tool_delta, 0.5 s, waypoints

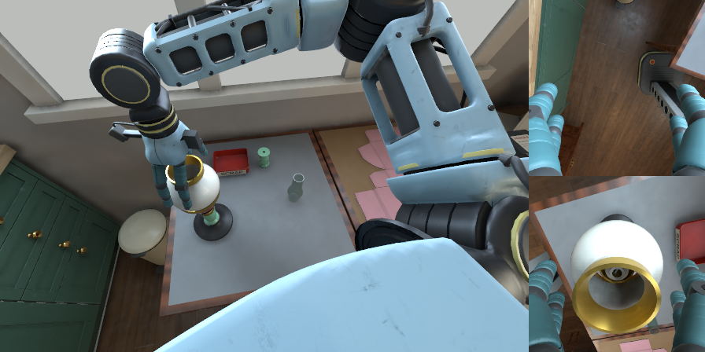R -161 349 239, 0 100 0, 8 0 100, 112, tips 19 -67 131, 19 66 131, -19 66 131, -19 -66 132. L -518 160 -70, 0 100 0, 88 0 47, 112, tips 19 66 131, 19 -66 131, -19 -66 131, -19 66 131. Base. Head -28 56. Camera 621, 0 83 56, 100 0 0

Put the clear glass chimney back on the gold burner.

R447523428500500501480t500513500i500488500m500488500r500512500 L500501500500500500500 B500500501 E501500
